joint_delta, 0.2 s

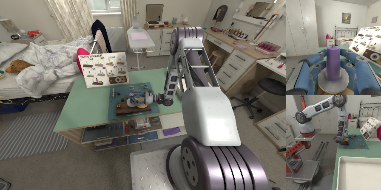R joints 10 66 121 -86 -90 81, 695 174 922, 24 97 0, 97 -24 3, 27, tips 18 -21 148, 18 22 148, -18 24 148, -18 -25 148. Torso joints 488. Base. Head -10 49. Camera 248 176 1456, 65 -11 -75, -17 -98 0

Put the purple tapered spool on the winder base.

R500498501500505500485t500505499i500491497m500485495r500516495 E500500
